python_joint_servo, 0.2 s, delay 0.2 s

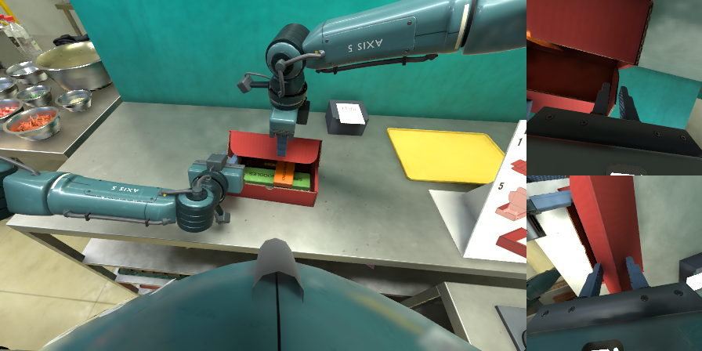R joints 112 12 -117 87 -74 68 -13, 502 -24 160, 14 -2 -99, 98 -14 15, 41. L joints 67 41 -102 124 -13 -78 99, 498 105 109, 94 -11 -33, 11 99 -1, 18. Torso joints 394. Base. Head 3 49. Camera 107 4 498, 65 3 -76, 5 -100 0
right.servo_j([1.962, 0.202, -2.042, 1.516, -1.293, 1.195, -0.232])
right.gripper.move(0.041)
left.servo_j([1.170, 0.718, -1.783, 2.164, -0.224, -1.366, 1.734])
left.gripper.move(0.018)
torso.move(0.394)
base.move(0.000, 0.000, 0.000)
head.move(0.047, 0.858)

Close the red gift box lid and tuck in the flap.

right.servo_j([1.957, 0.195, -2.061, 1.559, -1.331, 1.163, -0.182])
right.gripper.move(0.047)
left.servo_j([1.271, 0.845, -1.726, 2.352, 0.108, -1.391, 1.613])
left.gripper.move(0.030)
